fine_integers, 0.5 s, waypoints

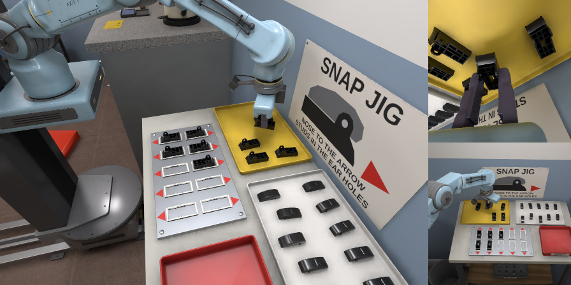R 677 -342 61, 7 -1 -100, 51 86 2, 21. Camera 431 -810 442, 16 72 -68, 97 -23 -2
67651,-34248,6106,8198,29629,99,2088

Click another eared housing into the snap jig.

62414,-39094,6257,19652,24286,61,7
